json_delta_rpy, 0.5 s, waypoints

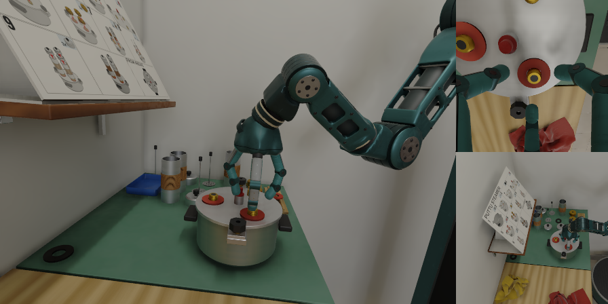R 528 117 151, 0 -1 -100, -83 56 0, 63, tips 0 -40 152, 34 20 152, -35 20 152. Base. Camera 576 568 341, 2 -97 -22, -100 -4 7

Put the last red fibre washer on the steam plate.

{"arm": {"position": {"x": -19.3, "y": -42.6, "z": 27.5}, "rotation": {"roll": -0.6, "pitch": -1.5, "yaw": -7.5}, "grip": 0.45, "thumb": {"thumb_x": 0.0, "thumb_y": -2.0, "thumb_z": 0.0}, "index": {"index_x": 2.0, "index_y": 1.0, "index_z": 0.0}, "middle": {"middle_x": -1.0, "middle_y": 0.0, "middle_z": 0.0}}}
